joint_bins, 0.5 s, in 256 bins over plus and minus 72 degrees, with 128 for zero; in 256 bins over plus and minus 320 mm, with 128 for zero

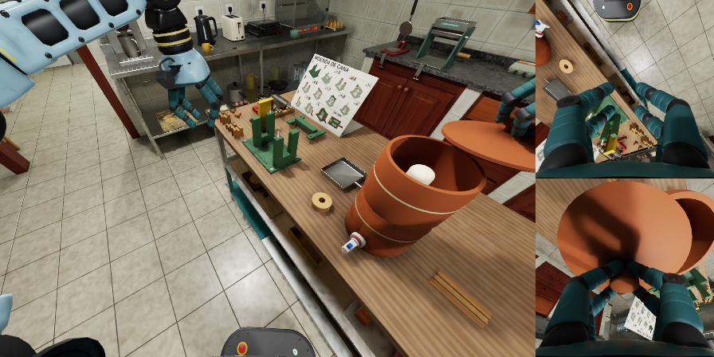R joints 118 72 -82 87 94 -113 -74, 461 -439 416, 20 -1 -98, 0 100 -1, 4, tips 20 -9 128, 19 11 128, -19 17 130, -19 -17 131. L joints 119 34 -99 75 116 -100 -48, 525 168 375, -1 -10 -100, 1 100 -10, 27, tips 19 21 131, 19 -21 131, -19 -21 131, -19 22 131. Torso joints 733. Base. Camera 134 1 611, 67 3 -75, 5 -100 0

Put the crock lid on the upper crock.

125 124 124 146 134 137 151 0 128 128 128 128 128 128 128 128 128 128 128 128 128 128 128 128 128 128 128 61 128 128 128 128 128 128 128 128 128 128 128 128 128 128 128 128
